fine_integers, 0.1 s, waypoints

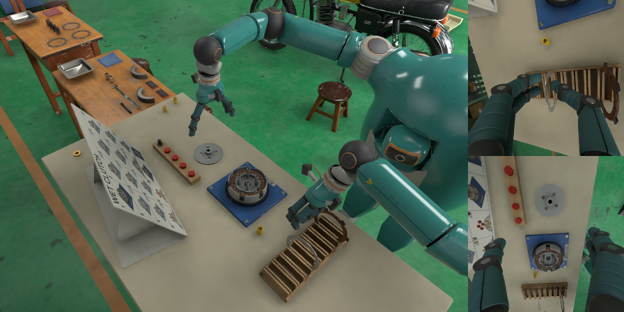R 524 -378 202, -1 -1 -100, -98 -19 1, 126, tips 0 -75 146, 12 74 147, -12 74 147. L 485 16 148, 34 -14 -93, -94 1 -35, 13, tips 0 16 146, 12 -15 147, -12 -15 147. Base. Camera 863 310 848, -36 -59 -72, -86 51 1
52408,-37754,20249,24092,-19889,-35,12610,0,-7490,14558,1152,7366,14673,-1151,7365,14673,48452,1649,14825,-20414,21234,-5129,1336,0,1571,14573,1151,-1469,14659,-1151,-1481,14651,0,0,0

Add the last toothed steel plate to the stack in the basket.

52421,-37757,20242,23987,-20057,-51,12610,0,-7487,14559,1151,7360,14675,-1152,7360,14675,49422,5402,15857,-23178,20400,-1405,1361,0,1574,14578,1152,-1509,14585,-1151,-1508,14577,-5,20,0
